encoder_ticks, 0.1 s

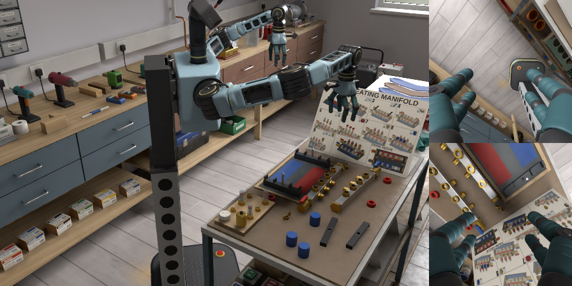R joints 112 28 -105 69 -71 93 122, 564 -165 252, 0 0 -100, -14 99 0, 71, tips 19 -43 131, 19 45 132, -19 45 132, -19 -45 132. L joints 102 64 -74 92 -84 115 -60, 463 361 310, 0 0 -100, 0 -100 0, 71, tips 19 43 131, 19 -45 131, -19 -45 131, -19 45 131. Torso joints 734. Base. Camera -103 -1535 889, 12 88 -46, 99 -15 -2
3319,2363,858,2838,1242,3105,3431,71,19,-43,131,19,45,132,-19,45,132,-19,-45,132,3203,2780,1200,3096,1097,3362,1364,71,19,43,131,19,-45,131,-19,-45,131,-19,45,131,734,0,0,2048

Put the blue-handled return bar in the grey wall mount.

3287,2410,845,2856,1215,3075,3332,52,19,-32,131,19,34,132,-19,34,132,-19,-34,132,3203,2780,1200,3097,1097,3362,1365,52,19,32,131,19,-34,131,-19,-34,131,-19,34,131,734,0,0,2048
